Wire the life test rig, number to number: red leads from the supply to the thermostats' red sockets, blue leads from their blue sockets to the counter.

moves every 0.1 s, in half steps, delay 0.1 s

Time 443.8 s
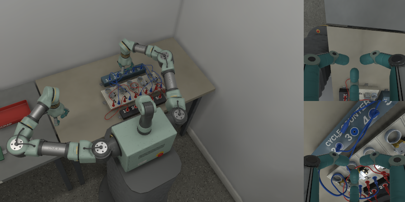C554 R491853559500600500573501431023t500480632i517510632m483510632e551783525 L404838445500600500409500542024t500520633i517490632m483490633e380794382

B523501500
B510500500
hold
hold
hold
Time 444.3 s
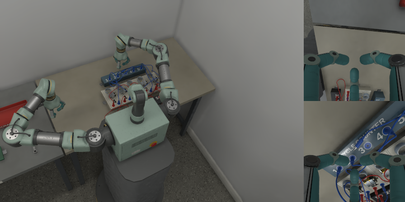C554 R486854569500600500573500431023t500480632i517510632m483510632e548782534 L398839455500600499409500542024t500520633i517490632m483490633e375794389

hold
hold
hold
hold
hold
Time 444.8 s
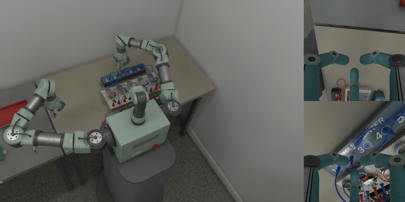C554 R485854569500600500573500432023t500480632i517510632m483510632e547783534 L398839455500600499409500542024t500520633i517490632m483490633e375794390

hold
hold
hold
hold
R510520506500494500500
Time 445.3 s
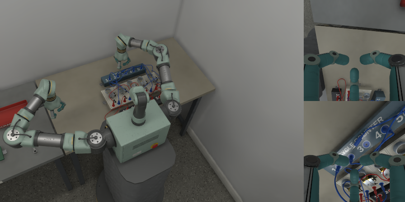C554 R486854568500600500573500431023t500480632i517510632m483510632e547783534 L399839454500600499409500542024t500520633i517490632m483490633e375794390

R521544512500490500500
R530574520500490500500
R532590521
R527584518500496500500
R519570511
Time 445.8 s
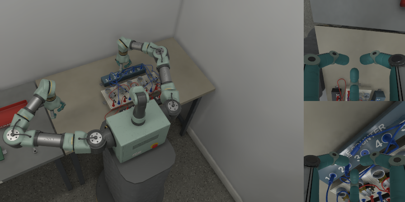C554 R489864571500600500576500435023t500480632i517510632m483510632e548789535 L399839454500600499409500542024t500520633i517490632m483490633e375794390

R510546506
R506528501t500504500i497499500m503498500
R504514498t500505500i496498500m504497500
hold
Rt500504500i496498500m504498500
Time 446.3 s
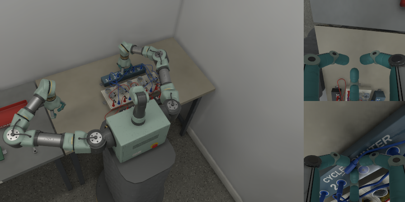C554 R491874573500600500577500436019t500483632i516509632m485509632e549796536 L399839454500600499409500542024t500520633i517490632m483490633e375794390

Rt500499500i500501500m501500500
Rt500502499i497498498m503498498
Rt500504497i494496496m507496496
Rt500506497i492495495m508495495
hold
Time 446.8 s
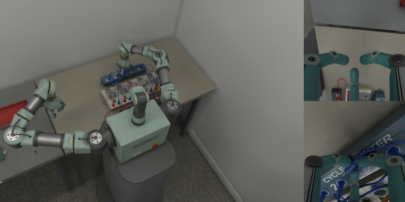C554 R491874573500600500577500436014t500485632i513507631m487508631e549796536 L399839454500600499409500542024t500520633i517490632m483490633e375794390

hold
Ri496497498
hold
hold
hold
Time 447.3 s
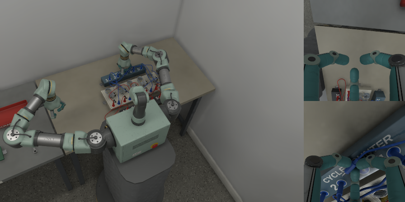C554 R491875573500600500577500436009t500485631i509507630m490507630e549796536 L399839454500600499409500542024t500520633i517490632m483490633e375794390

R504500498
R504492498
R504478498
R504456498
R504438498
R504448498
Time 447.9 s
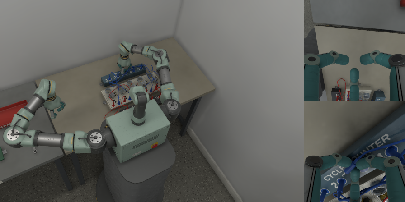C554 R491872573500600500577500436009t500485632i509507630m490507630e549794536 L399839455500600499409500542024t500520633i517490632m483490633e375794390

R502468497
hold
hold
R503496499
hold
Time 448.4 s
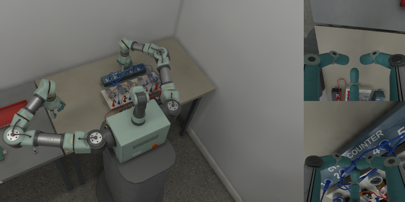C554 R491866573500600500577500436009t500485632i509507630m490507630e550790535 L399839454500600499409500542024t500520633i517490632m483490633e375794390

hold
R509492500520498481500
R514486503538496462500
R517484503553494447500
R521486503558494443500
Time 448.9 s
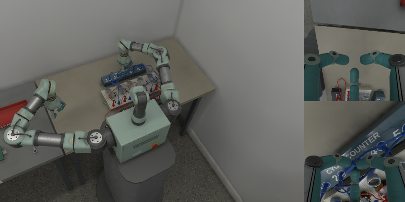C554 R493865574508599508577499437009t500485632i509507630m490507630e547788535 L399839455500600499409500542024t500520633i517490632m483490633e375794390

R525494500559494441500e411480475
R528500495559494441500e409498474
R530508492559494441500e402514470
R531512490554494446500t500506497i496496497m505495497
R523510492538496462500
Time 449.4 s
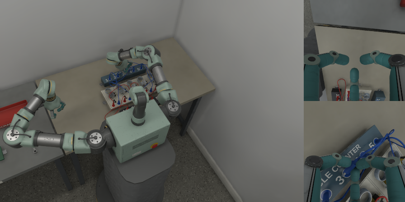C554 R498864575545576547578493438009t500485632i509507630m490507630e531782530 L399839454500600499409500542024t500520633i517490632m483490633e375794390

R514504496521498480500
hold
hold
hold
hold
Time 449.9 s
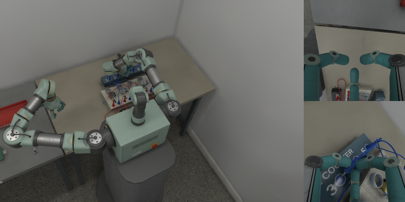C554 R501865574555558560578490438009t500485632i508507630m491507631e522785526 L399839454500600499409500542024t500520633i517490632m483490633e375794390

R504498498
R504500498
R502510492
R500520488
R499522486
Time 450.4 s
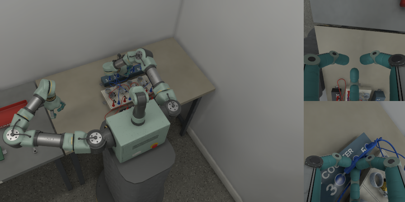C554 R501865574555558560578490438009t500485632i508507630m491507631e521785526 L399839454500600499409500542024t500520633i517490632m483490633e375794390

R498518487
R495508488502502501500
R494500487504502505500t500505498i498497499m503497498
R490498481502504508500t500506497i497497498m503496497
R486496476498504515500t500507497i496496497m504495497
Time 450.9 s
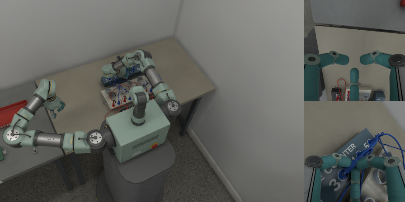C554 R500868572555558560577492437009t500485633i509507631m492507631e520787526 L399839454500600499409500542024t500520633i517490632m483490633e375794390

R483500474492504523500t500508496i495496496m504495496
R481502473486502529500m504494496
R486506480482502527500
R491506488480500523500i494495497
R498506496475500523500
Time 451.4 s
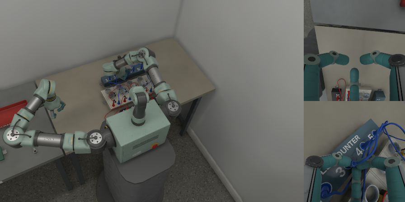C554 R496868567547570554576500435008t500485633i509507630m495508631e525785528 L399839454500600500409500542024t500520633i517490632m483490633e375794390

R502506501469500526500
R505506503465500529500
R508504502464500530500
R509504500463500532500
R510504499463500532500
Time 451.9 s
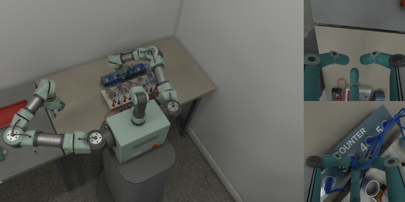C554 R495869567532587537576500435007t500485633i508508631m494505630e537785532 L399839454500600499409500542024t500520633i517490632m483490633e375794390

R508502498462500534500
R505500499463500532500
R503500502463500532500
R502498504464500530500
R502498508471500527500
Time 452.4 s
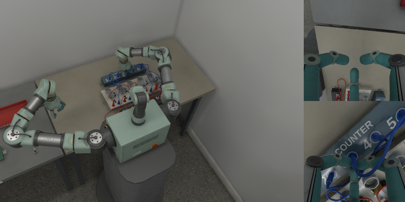C554 R495870567511599513576500435006t500486633i507509631m494503629e551789535 L399839454500600499409500542024t500520633i517490632m483490633e375794390

R504498509479500520500
R503498506489498512500
R502498504494498506500
hold
hold
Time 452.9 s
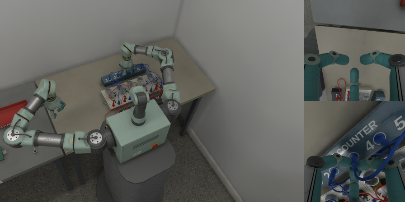C554 R495869567500600500576500435005t500486633i507509631m494503629e557793536 L399839454500600499409500542024t500520633i517490632m483490633e375794390

hold
R503500499
R502500497
R501502494
hold
R501504494
R500506496
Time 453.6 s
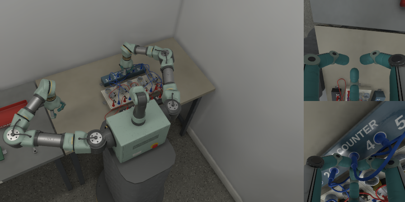C554 R495870567500600500576500435005t500486633i507510631m494503629e557793536 L399839454500600499409500542024t500520633i517490632m483490633e375794390

R502508497
R502510497
hold
hold
hold
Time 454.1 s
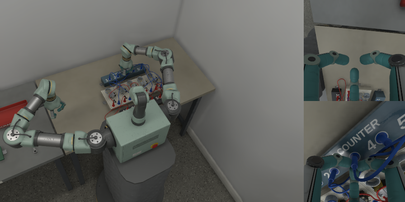C554 R495871567500600500576501435004t500487632i505509630m495503628e557794536 L399839454500600499409500542024t500520633i517490632m483490633e375794390

R504502498t500507496m503499499
R504500500t500505497i500494499m500500501
Rt500500499i505497501m495503503
R505496503t500497500i508499503m492505504
R507482504i509499503m491505503
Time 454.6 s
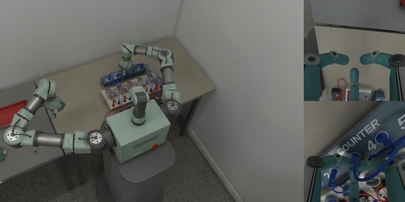C554 R495871567500600500576500435006t500486632i506509630m493504630e557794536 L399839454500600499409500542024t500520633i517490632m483490633e375794390

R506466506t500497500i509501503
R505466503t500498500i507500502m497502501
R503478499t500500501i503500501
Rt500501500i500499500
Rt500505500i496498499m503498500
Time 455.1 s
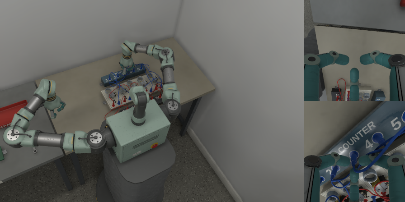C554 R495866568500600500576500435019t500483633i516509633m485508633e557791536 L399839454500600499409500542024t500520633i517490632m483490633e375794390

Rt500506500i495498500m504498500
Ri495498500m504498500
Rt500501499i497498498m503498498
Rt500503498i495497497m505497497
Rt500501500i499499500m501499500
